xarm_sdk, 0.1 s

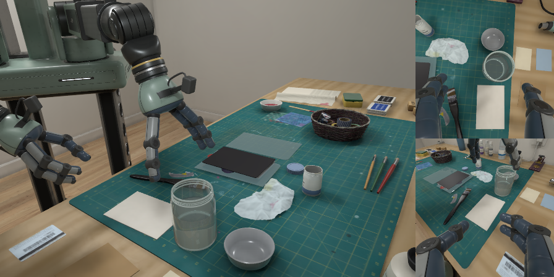R 608 245 125, 7 79 -61, 100 -9 0, 53, tips 0 -36 145, 12 34 146, -12 34 146. L 662 450 146, 26 26 -93, 74 -67 2, 126, tips 0 76 146, 12 -74 147, -12 -74 147. Camera 1182 441 405, -91 10 -40, 13 99 -5
right.set_servo_cartesian([608.5, 244.8, 124.7, 179.9, -52.1, 84.8])
right.set_gripper_position(358)
right.move_thumb(0.0, -36.0, 145.1)
right.move_index(11.5, 33.9, 146.3)
right.move_middle(-11.5, 34.4, 146.2)
left.set_servo_cartesian([662.3, 450.3, 146.1, 178.7, -21.6, 48.1])
left.set_gripper_position(850)
left.move_thumb(0.0, 75.5, 145.6)
left.move_index(11.5, -73.7, 146.6)
left.move_middle(-11.5, -73.9, 146.6)

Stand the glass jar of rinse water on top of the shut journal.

right.set_servo_cartesian([608.5, 245.0, 124.6, 179.8, -52.1, 84.8])
right.set_gripper_position(361)
right.move_thumb(0.0, -36.3, 145.0)
right.move_index(11.5, 34.0, 146.2)
right.move_middle(-11.5, 34.5, 146.1)
left.set_servo_cartesian([683.0, 433.4, 147.2, 180.0, -25.0, 47.6])
left.move_thumb(0.0, 75.4, 145.7)
left.move_index(11.5, -73.8, 146.5)
left.move_middle(-11.5, -74.0, 146.6)
